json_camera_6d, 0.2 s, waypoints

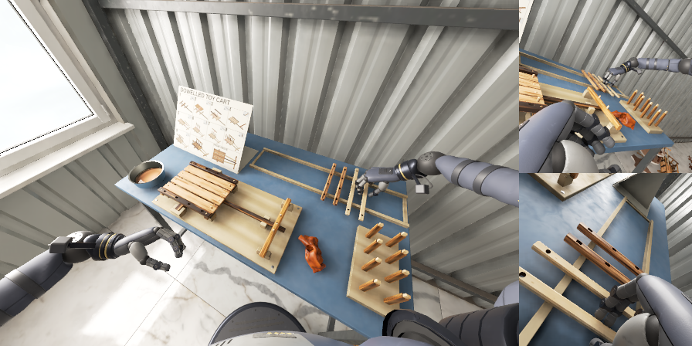R 425 78 691, 0 69 73, -88 -35 32, 21, tips 15 28 124, 24 64 125, 7 65 125, -10 41 66, -21 39 60. L -222 217 435, 80 59 -11, -57 69 -44, 20, tips 15 -29 124, 21 -64 126, 4 -64 125, -12 -65 122, -28 -67 110. Base. Camera 579, 0 -69 -73
{"right": {"position": [0.425, 0.078, 0.691], "rotation": [-0.476, 0.638, -0.605, -0.880, -0.348, 0.325], "gripper": 0.021, "thumb": [0.015, 0.028, 0.124], "index": [0.024, 0.064, 0.125], "middle": [0.007, 0.065, 0.125], "ring": [-0.010, 0.041, 0.066], "little": [-0.021, 0.039, 0.060]}, "left": {"position": [-0.222, 0.217, 0.435], "rotation": [0.183, -0.414, -0.891, -0.575, 0.691, -0.439], "gripper": 0.020, "thumb": [0.015, -0.029, 0.124], "index": [0.021, -0.064, 0.126], "middle": [0.004, -0.064, 0.125], "ring": [-0.012, -0.065, 0.122], "little": [-0.028, -0.067, 0.110]}, "base": [0.000, 0.000, 0.000]}

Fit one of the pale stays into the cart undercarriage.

{"right": {"position": [0.425, 0.078, 0.691], "rotation": [-0.476, 0.638, -0.605, -0.879, -0.348, 0.325], "gripper": 0.013, "thumb": [0.015, 0.032, 0.124], "index": [0.024, 0.060, 0.125], "middle": [0.007, 0.060, 0.125], "ring": [-0.010, 0.041, 0.066], "little": [-0.021, 0.039, 0.059]}, "left": {"position": [-0.222, 0.216, 0.435], "rotation": [0.189, -0.415, -0.890, -0.570, 0.691, -0.444], "gripper": 0.020, "thumb": [0.015, -0.029, 0.125], "index": [0.021, -0.063, 0.125], "middle": [0.004, -0.064, 0.126], "ring": [-0.012, -0.065, 0.122], "little": [-0.028, -0.067, 0.110]}, "base": [0.000, 0.000, 0.000]}
